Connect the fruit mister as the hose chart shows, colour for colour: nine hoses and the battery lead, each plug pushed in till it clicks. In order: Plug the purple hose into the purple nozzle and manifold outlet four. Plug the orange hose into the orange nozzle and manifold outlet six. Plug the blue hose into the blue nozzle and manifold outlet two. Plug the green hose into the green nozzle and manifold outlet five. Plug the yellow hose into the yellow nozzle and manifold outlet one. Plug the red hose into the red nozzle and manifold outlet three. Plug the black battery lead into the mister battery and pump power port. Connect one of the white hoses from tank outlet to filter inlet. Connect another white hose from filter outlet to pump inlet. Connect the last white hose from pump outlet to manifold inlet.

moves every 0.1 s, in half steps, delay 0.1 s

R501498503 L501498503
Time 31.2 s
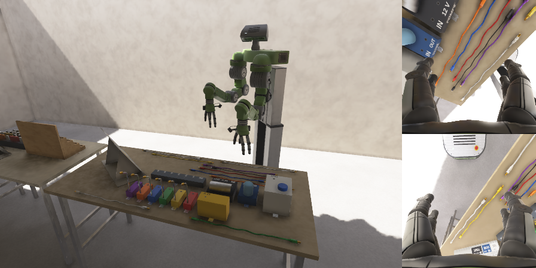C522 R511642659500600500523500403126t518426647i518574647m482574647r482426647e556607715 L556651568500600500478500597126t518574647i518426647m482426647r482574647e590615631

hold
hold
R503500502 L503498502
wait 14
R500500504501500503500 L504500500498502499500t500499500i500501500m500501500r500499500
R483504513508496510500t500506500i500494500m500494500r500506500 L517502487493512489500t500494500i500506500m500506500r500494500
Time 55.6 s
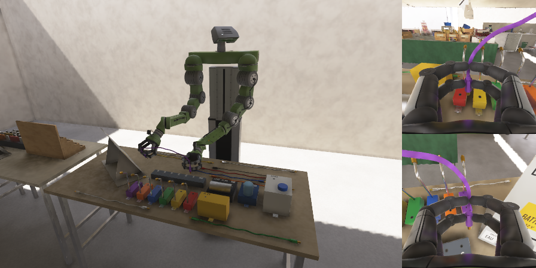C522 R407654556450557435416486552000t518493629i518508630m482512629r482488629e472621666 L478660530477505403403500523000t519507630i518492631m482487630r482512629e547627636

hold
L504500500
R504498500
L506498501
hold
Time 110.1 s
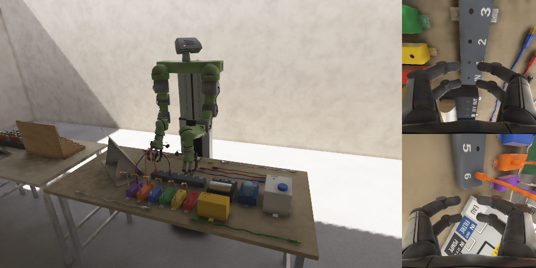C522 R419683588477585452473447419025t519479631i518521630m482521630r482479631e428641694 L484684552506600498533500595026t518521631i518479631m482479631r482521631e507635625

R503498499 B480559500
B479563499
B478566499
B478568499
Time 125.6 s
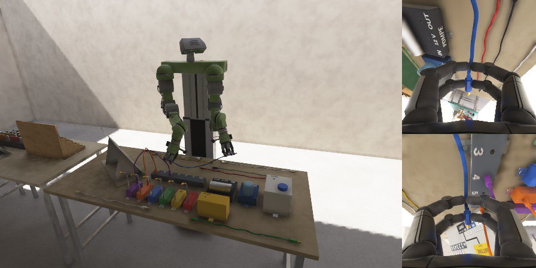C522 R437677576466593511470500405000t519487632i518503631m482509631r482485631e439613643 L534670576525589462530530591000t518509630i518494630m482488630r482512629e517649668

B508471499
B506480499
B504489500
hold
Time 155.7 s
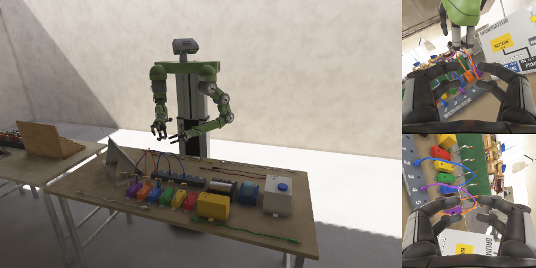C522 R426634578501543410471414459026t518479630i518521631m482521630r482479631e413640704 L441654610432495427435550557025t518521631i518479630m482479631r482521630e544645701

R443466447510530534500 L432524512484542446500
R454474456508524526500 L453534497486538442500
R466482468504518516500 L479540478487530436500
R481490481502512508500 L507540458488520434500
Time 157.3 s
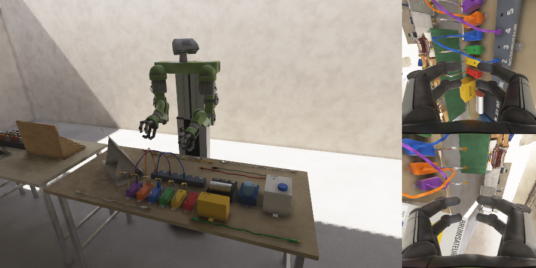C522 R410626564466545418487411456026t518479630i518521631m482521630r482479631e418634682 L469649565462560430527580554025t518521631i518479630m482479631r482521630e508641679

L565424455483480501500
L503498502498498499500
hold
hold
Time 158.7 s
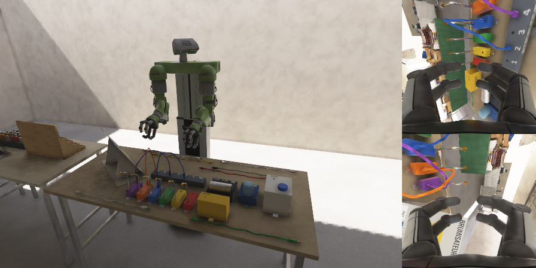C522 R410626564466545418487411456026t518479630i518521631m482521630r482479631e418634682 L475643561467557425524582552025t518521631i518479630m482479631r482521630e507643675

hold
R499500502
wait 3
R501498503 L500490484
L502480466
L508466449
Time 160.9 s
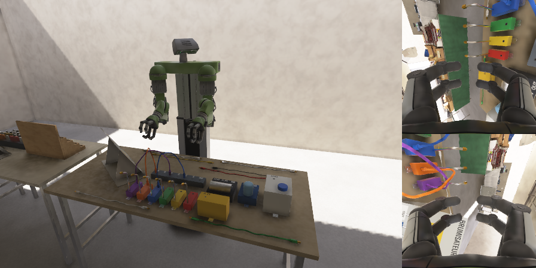C522 R410626564466545418487411456026t518479630i518521631m482521630r482479631e418634682 L482626540467557425524582552025t518521631i518479630m482479631r482521630e506634650

hold
hold
B501501500
B503506500
B506512500
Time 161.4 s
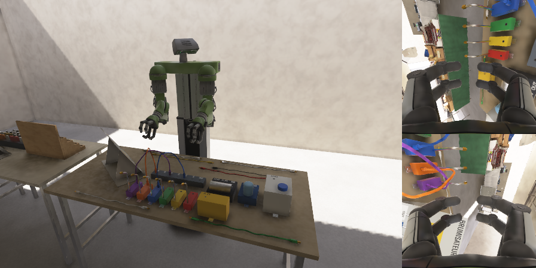C522 R410626564466545418487411456026t518479630i518521631m482521630r482479631e418634682 L482626540467557425524582552025t518521631i518479630m482479631r482521630e506634649

B509519500
B512526500
B515533501
L507500500 B517538501
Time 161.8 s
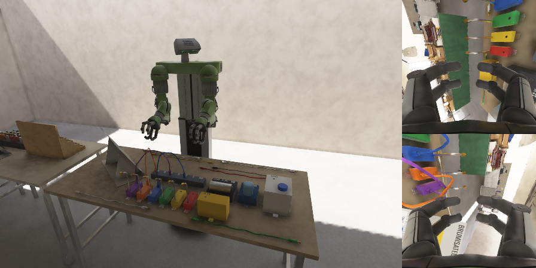C522 R415626559466545418487411457026t518479630i518521631m482521630r482479631e423634677 L487626535467557425524582552025t518521631i518479630m482479631r482521630e512634644

B520544501
B522549500
B524553500
B526556500
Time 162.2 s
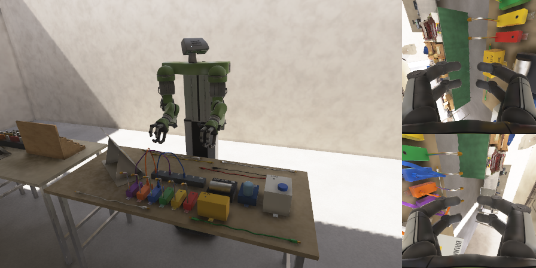C522 R433626544466545418487411456026t518479630i518521631m482521630r482479631e443634659 L505626520467557425524582552025t518521631i518479630m482479631r482521630e531634627

B528560501
B529563501
B530565501
B531566501
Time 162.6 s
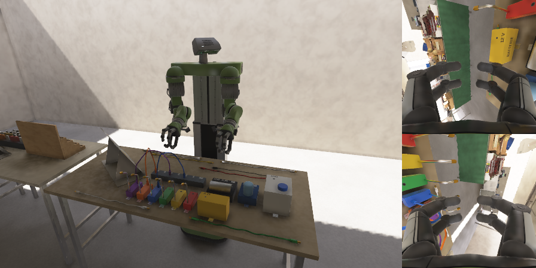C522 R454626524466545418487411456026t518479630i518521631m482521630r482479631e464634640 L525626501467557425524582552025t518521631i518479630m482479631r482521630e552634608

B531567501
B531567500
B530566500
B529564501
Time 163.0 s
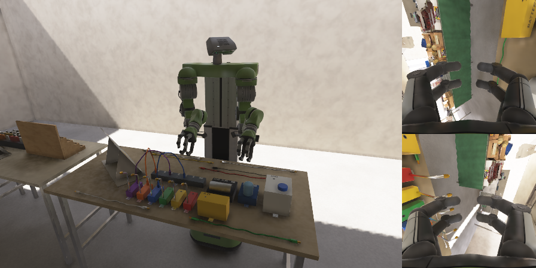C522 R477626503466545418487411456026t518479630i518521631m482521630r482479631e486634619 L549626480467557425524582552025t518521631i518479630m482479631r482521630e575634587

B529563501
B528560501
B526556500
B524552500
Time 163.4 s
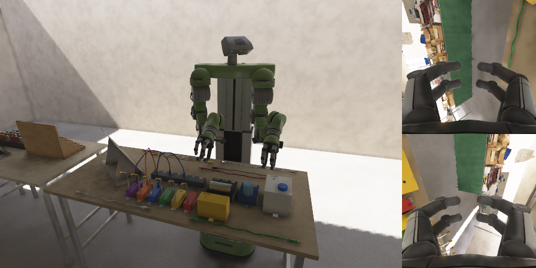C522 R499626484466545418488411456026t518479630i518521631m482521630r482479631e507634600 L570626461467557425524582552025t518521631i518479630m482479631r482521630e595634569

B522548500
B519542501
B517537501
B514531500
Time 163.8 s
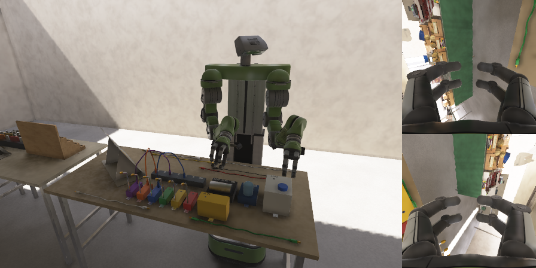C522 R514626470466545418488411456026t518479630i518521631m482521630r482479631e522634587 L586626447467557425524582552025t518521631i518479630m482479631r482521630e610634556

B512525500
B508518500
L495498504500500500500 B505511500
hold
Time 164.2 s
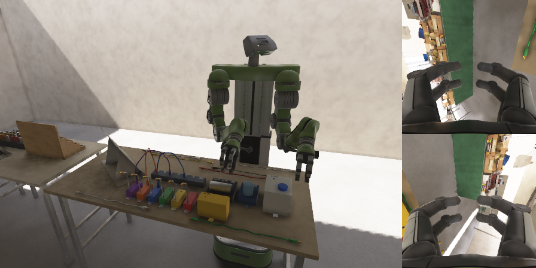C522 R522626463466545418488411456026t518479630i518521631m482521630r482479631e527634582 L594626440467557425524582552025t518521631i518479630m482479631r482521630e616634550

hold
L497496505
hold
hold
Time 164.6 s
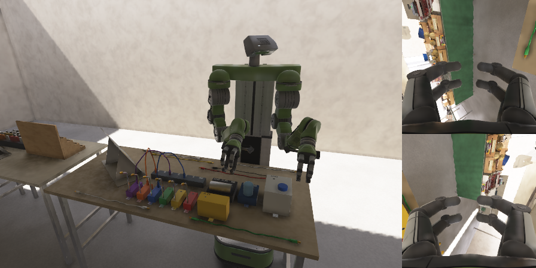C522 R522626463466545417487411456026t518479630i518521631m482521630r482479631e528634581 L594625440467557425524582552025t518521631i518479630m482479631r482521630e617634549

hold
hold
hold
hold
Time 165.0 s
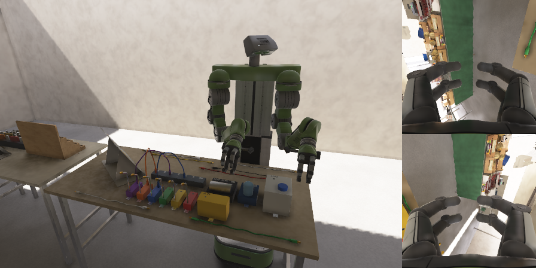C522 R522626462466545417488411456026t518479630i518521631m482521630r482479631e528634581 L594626439467557425524582552025t518521631i518479630m482479631r482521630e617634549

R498500503 L498498503
R499510502e501510498 L499508502e501510498
R499526502e501526498 L499526502e501528498
R501540503e500540500 L501542503e500542500
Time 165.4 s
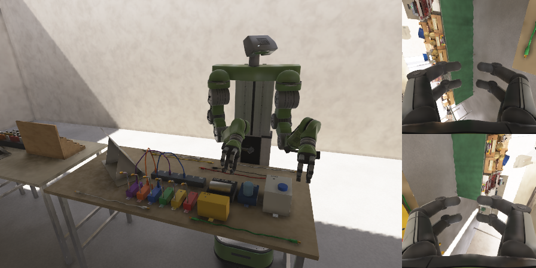C522 R522627463466545417488411456026t518479630i518521631m482521630r482479631e528636581 L594627440467557425524582552025t518521631i518479630m482479631r482521630e617637549

R501544503e500546500 L501544503e500544500
R499540502e501544498 L499538502e499542497
R499526502e499532497 L499526502e499530497
Le499514497
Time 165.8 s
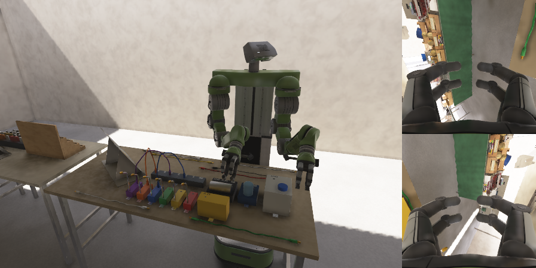C522 R522637463466545417488411456026t518479630i518521631m482521630r482479631e528645581 L594636439467557425524582552025t518521631i518479630m482479631r482521630e617645549

hold
L500498504
hold
hold
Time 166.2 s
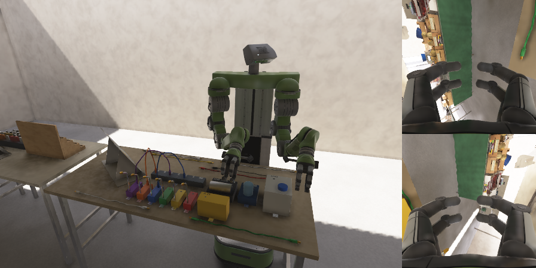C522 R522637463466545417488411456026t518479630i518521631m482521630r482479631e529645581 L594637440467557425524582552025t518521631i518479630m482479631r482521630e617645549

R498514503505500499500 L499520502511498497500
R496528502512500496500 L498542499522498495500
R493542503519502493500 L498566499537496492500
R493554503525502490500 L498580496549494488500
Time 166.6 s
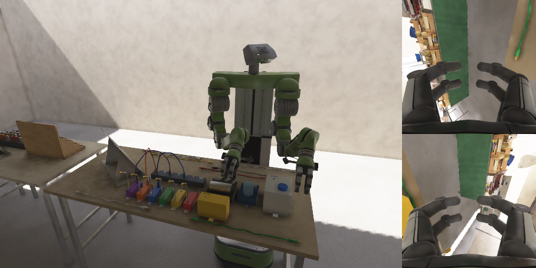C522 R522641463467550420486414451026t518479630i518521631m482521630r482479631e528644580 L594643439469566431525575561025t518521631i518479630m482479631r482521630e616643546

R493564503533502488500 L496588495558494482500
R492570502539502486500 L496590495559494475500
R492568502539502486500 L498592496559494473500
R492562502533500488500 L498592496555494471500
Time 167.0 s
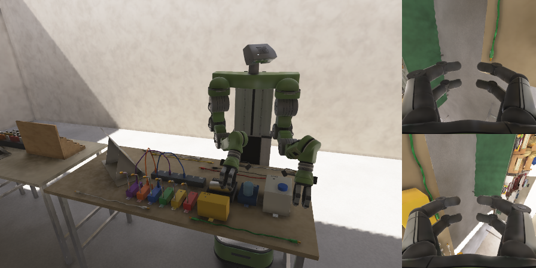C522 R521655463471571435478429433026t518479630i518521631m482521630r482479631e528641573 L594663439483591463529541586025t518521631i518479630m482479631r482521630e612634531

R493554503527500491500 L496584500545496471500
R495546504521500492500 L495572501536498475500
R497534505516500493500 L498554503524498480500
R498524503510500495500 L499538502516498486500
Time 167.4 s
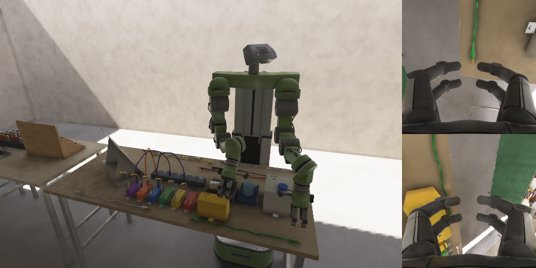C522 R520667464476583450474444421026t518479630i518521631m482521630r482479631e527639568 L594680439502600494531506595025t518521631i518479630m482479631r482521630e607627518

R498512503505500499500 L501520503
L499506502501500498500
hold
R501498503
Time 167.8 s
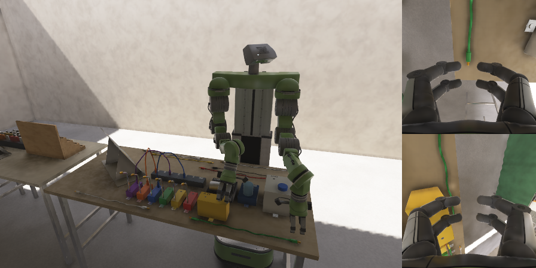C522 R519670464477585453473448419026t518479630i518521631m482521630r482479631e527638567 L594684439506600498531500595025t518521631i518479630m482479631r482521630e606627516

hold
hold
L492516505
L486536508500502500500
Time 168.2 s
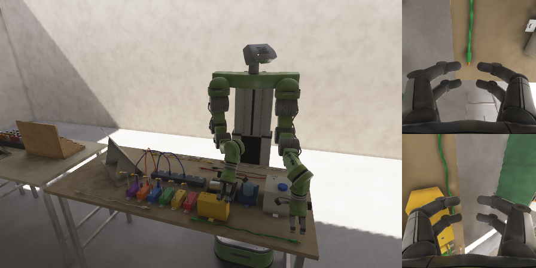C522 R520669464477585453473448419026t518479630i518521631m482521630r482479631e527638567 L593685439506600498531500595025t518521631i518479630m482479631r482521630e606627516

L480556509
L479564508
L480566509497502501500
L484556507497502501500t500496500i500503500m500503500r500497500
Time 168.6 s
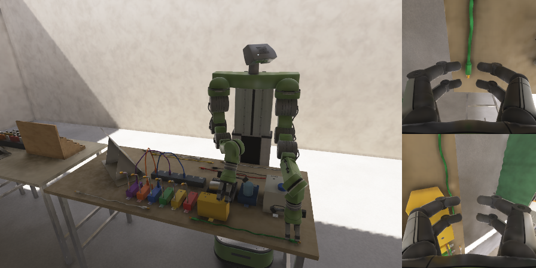C522 R519669464477585453473448419026t518479630i518521631m482521630r482479631e527638567 L589698440506600498532500595025t518521631i518479630m482479631r482521630e604633516

L491544506t500494500i500505500m500505500r500495500
L496528502m500505500
L501514503t500497500i500505500m500505500r500495500
L499502502t500498500i500505500m500505500r500495500
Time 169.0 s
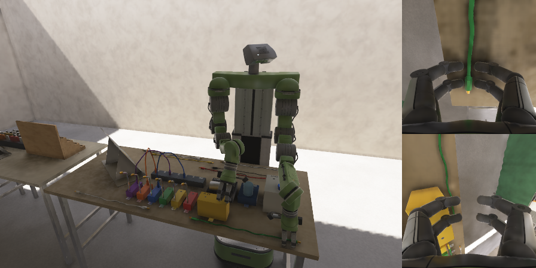C522 R520669464477585453473448419026t518479630i518521631m482521630r482479631e527638567 L588705440506600498533500595015t518515631i518484630m482484631r482516630e604635517

Lt500498500i500505500m500505500r500495500
Lt500497500i500505500m500505500r500495500
Lt500496500i500505500m500500499r500501500
Lt500496499i500505500r500501499
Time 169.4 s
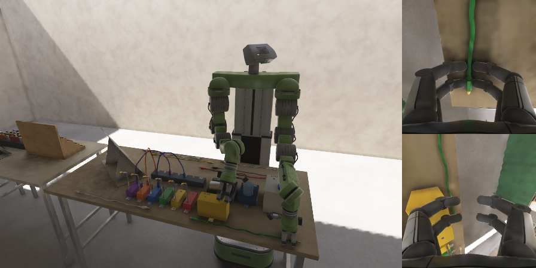C522 R520669464477585453473448419026t518479630i518521631m482521630r482479631e527638567 L588705440506600497533500595006t518512631i518490631m482487631r482514631e604635517

Lt500496500i500505500m500499499
Lt500496500i500505500
Lt500495499i500506499
Lt500496497i500507496m500506498r500494498
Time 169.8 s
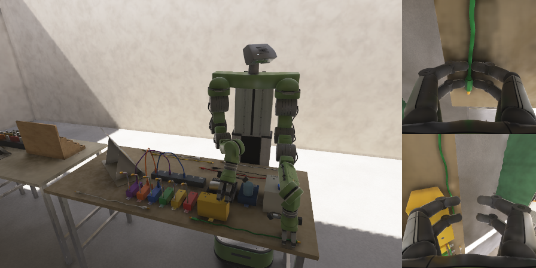C522 R520669464477585453473448419026t518479630i518521631m482521630r482479631e527638567 L588705440506600497533500595002t518510632i518492632m482486630r482515630e604635517

Lt500489491i500518487m500517490r500483490
Lt500482486i500526478m500526482r500474482
Lt500481485i500528476m500527480r500473480
hold
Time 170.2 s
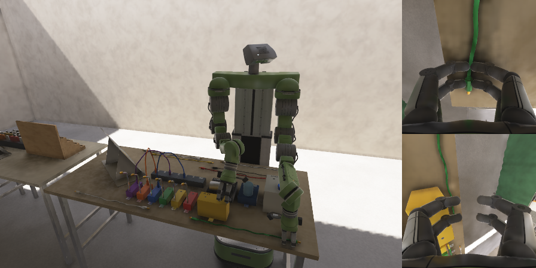C522 R519669464477585453473448419026t518479630i518521631m482521630r482479631e527638567 L588705440506600498533500595000t518509630i518493630m482488630r482513629e604635517

Li500527477
hold
R503496502503498499500 L507494500500496500500
R509492496507498497500 L524486496500488500500
R516490493510498495500 L543478491500478500500e516494489
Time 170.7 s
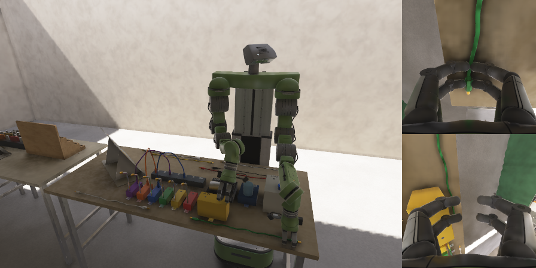C522 R520669463478586454474450418026t518479630i518521631m482521630r482479631e527637566 L590704440506600498529500596000t518509630i518494630m482487630r482512630e604635516

R524496491516498493500 L560472485500468500500
R527508491521498492500 L574474482500458500500
R526518488527500491500 L581480482500452500500
R522528490532500489500 L585490491501450498500
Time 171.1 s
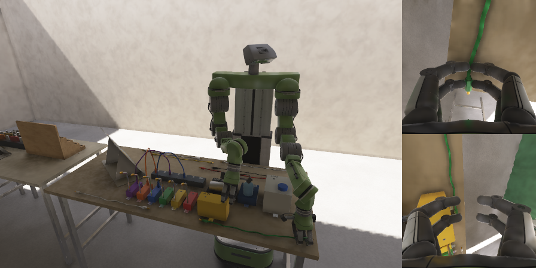C522 R525670462482592465473461412026t518479630i518521631m482521630r482479631e528633560 L602700437506600499506500600000t518509630i518493630m482487630r482512630e609633514

R520534491532500489500 L586494501501452498500
R515534495531500488500 L587496511500458500500
R512532496527502491500 L585498521500470500500
R509528496521502492500e500476446 L579498527498484499500
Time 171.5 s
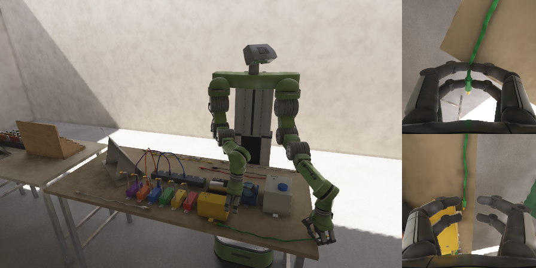C522 R530678460490599490470487406026t518479630i518521631m482521630r482479631e529622544 L623699438506600502472500596000t518509630i518493630m482487630r482512629e619631514

R507526500519500493500e499488455 L572498528e518508513
R504522500513500494500e499494464 L558498524501498498500
R503516499509500496500 L543496517
R502512501507500497500 L528498515
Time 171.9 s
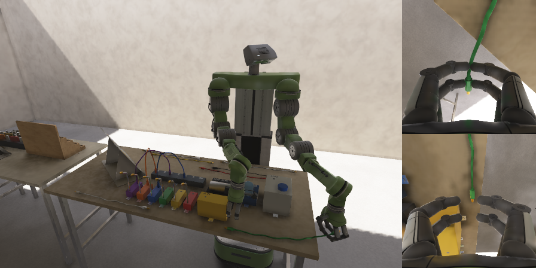C522 R531683459493600500469498405026t518479630i518521631m482521630r482479631e529621537 L634699442506600502469500595000t518509630i518493630m482487630r482512629e623632517

hold
hold
hold
hold
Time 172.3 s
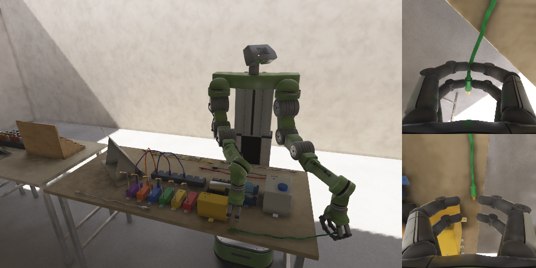C522 R531684459494600502469500405026t518479630i518521631m482521630r482479631e529620535 L637699443506600502469500595000t518509630i518493630m482487630r482512629e624633518

L499498502
hold
R500498504
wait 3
R504516498500498500500
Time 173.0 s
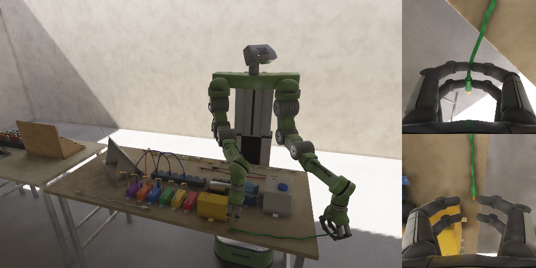C522 R532684459494600502469500405026t518479630i518521631m482521630r482479631e529620536 L637699443506600502469500595000t518509630i518493630m482487630r482512629e624633518

R510538492500494500500
R512558488500492500500
R514564485497492501500
R512564488497494501500
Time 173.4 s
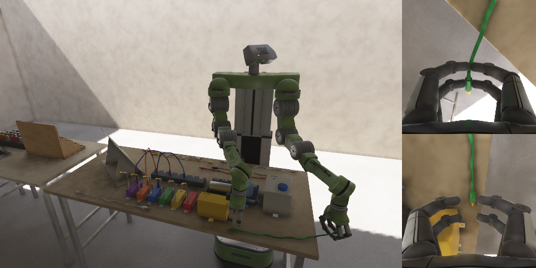C522 R534693457494600503473501404026t518479630i518521631m482521630r482479631e530622532 L637699443506600502469500595000t518509630i518493630m482487630r482512629e624633518

R510556492498496499500t500503500i500497500m500498500r500503500
R507544497t500505500i500495500m500496500r500505500
R503530499i500495500m500496500r500505500
R501514503t500503501i500495500m500496501r500505500
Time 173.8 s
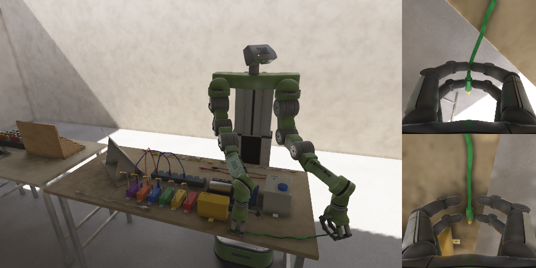C522 R536704455494600503475501403019t518482630i518518631m482518630r482482631e531624529 L637699443506600502469500595000t518509630i518493630m482487630r482512629e624633518

Rt500503500i500495500m500496500r500505500
R499502506i500496500m500495500r500505500
Rt500503500i500495500m500495500r500505500
Rt500503501i500496501m500501500r500500499
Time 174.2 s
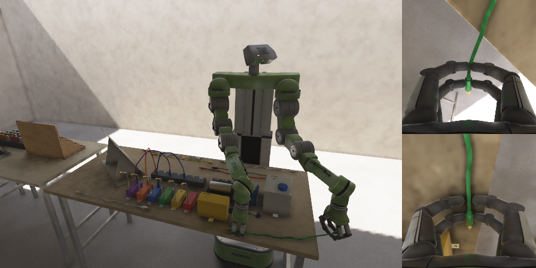C522 R536705455494600502475500403010t518486630i518512630m482514631r482487631e531624529 L637699443506600502469500595000t518509630i518493630m482487630r482512629e624633518

Rt500503501i500496501m500501500
Rt500503500i500495500r500500499
Rt500504500i500495500
Ri500495500
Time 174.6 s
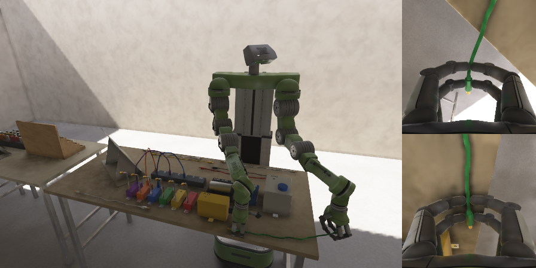C522 R536705455494600501475500403004t518489630i518509631m482515631r482486630e531624529 L637699443506600502469500595000t518509630i518493630m482487630r482512629e624633518

Rt500504500i500497500
Rt500506496i500489494m500488494r500511495
Rt500513490i500479484m500478485r500521486
Rt500518485i500472476m500471478r500528479
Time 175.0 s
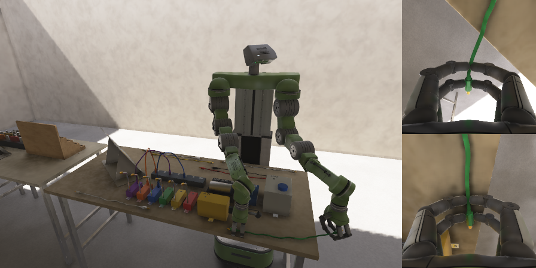C522 R536705455494600501475500403001t518490631i518508631m482514631r482487630e531624529 L637699443506600502469500595000t518509630i518493630m482487630r482512629e624633518

R499496506t500518486m500473480 L499492502
R499482506t500517487i500473479r500526481e501492503 L498480503e500494500
R499470506m500474481e501484503 L500470504e500486500
R498468503e500476500 L500468504e501478498
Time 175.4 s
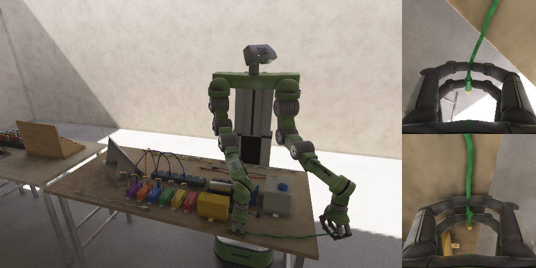C522 R536703455494600502475500403000t518491629i518507629m482512629r482488629e531623530 L637697443507600502469500595000t518509630i518493630m482487630r482512629e624632519

R500476504e501476498 L500476504e502478497
R498478503e501478498 L499480502e500480496
R498480503e501478498 L499480502e500480496
R498480503e501478498 L499480502e501480498
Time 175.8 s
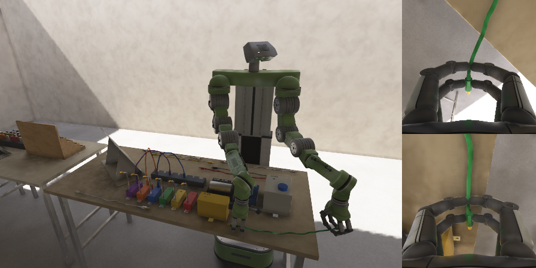C522 R536699455494600502475500403000t518491629i518507629m482512629r482488629e531620530 L637693443506600502469500595000t518509630i518494630m482487630r482512629e624628518

R500480504e501478498 L498480503e501480498
R500478504e501478498 L498478503e501480498
R500478504e501478498 L498476503e501480498
R497480505e501478498 L499480502e502482497
